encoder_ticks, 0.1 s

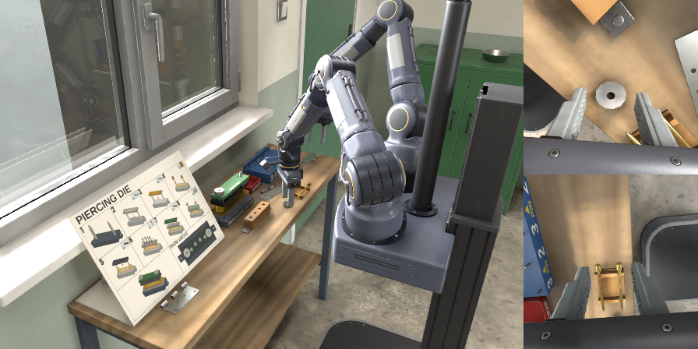R joints 28 24 12 111 -35 44 -81, 401 -339 172, 0 0 -100, -100 1 0, 40. L joints -55 78 -25 84 19 36 72, 409 -124 32, 0 0 -100, 67 -74 0, 48. Torso joints 540. Base. Camera -135 1178 862, 39 -79 -46, -89 -45 1
2364,2322,2181,3314,1645,2553,1122,40,1417,2941,1762,2999,2264,2457,2867,48,540,0,0,2048

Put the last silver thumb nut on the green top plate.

2364,2322,2181,3314,1645,2553,1122,40,1423,2956,1765,2992,2266,2449,2867,48,540,0,0,2048
